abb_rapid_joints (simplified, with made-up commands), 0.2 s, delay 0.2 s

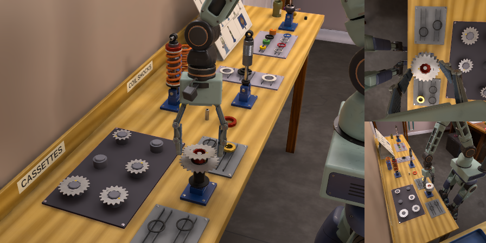R joints 19 28 20 127 -3 30 -105, 397 32 132, -4 14 -99, 96 30 0, 85. Torso joints 429. Base. Camera 68 949 806, 32 -79 -53, -93 -38 0
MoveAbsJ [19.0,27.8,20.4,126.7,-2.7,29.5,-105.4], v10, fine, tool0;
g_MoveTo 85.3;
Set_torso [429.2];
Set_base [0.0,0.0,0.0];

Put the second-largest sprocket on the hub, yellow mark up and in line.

MoveAbsJ [7.2,26.3,13.2,128.6,-9.8,26.5,-93.7], v300, fine, tool0;
g_MoveTo 79.8;
